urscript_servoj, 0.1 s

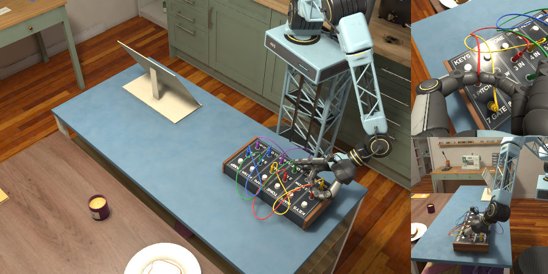R joints -57 53 17 95 -74 64 -127, 502 585 112, 67 -26 -69, -37 -93 -1, 0, tips 0 -14 157, 30 113 166, 0 8 159, -30 115 165. Torso joints 591. Base. Camera 1332 1197 1325, -38 -60 -70, -84 54 0
servoj([-0.9872, 0.9260, 0.2985, 1.6660, -1.2878, 1.1209, -2.2131])
rq_move(255)
set_thumb([0.000, -0.014, 0.157])
set_index([0.030, 0.113, 0.166])
set_middle([0.000, 0.008, 0.159])
set_ring([-0.030, 0.115, 0.165])
set_torso([0.591])
set_base([0.000, 0.000, 0.0000])

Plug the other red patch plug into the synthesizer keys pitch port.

servoj([-0.9875, 0.9308, 0.2978, 1.6661, -1.2877, 1.1199, -2.2127])
set_thumb([0.000, 0.000, 0.149])
set_index([0.030, 0.109, 0.169])
set_middle([0.000, -0.015, 0.143])
set_ring([-0.030, 0.107, 0.170])
set_base([0.000, 0.000, 0.0004])
